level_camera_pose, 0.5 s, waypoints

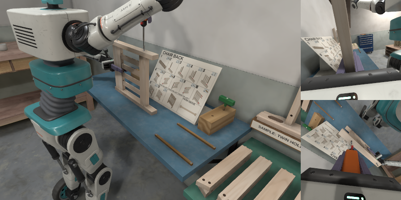R -28 100 931, 7 97 22, -95 -1 32, 42. L -161 401 1091, 61 0 -79, -79 0 -61, 20. Base. Camera 563, 0 49 87, 100 -1 0
R493525483507597522405499532042 L460600523561500421421500439020 B500500500

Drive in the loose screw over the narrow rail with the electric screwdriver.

R493527483507598521405499532032 L460600523562500421421500438000
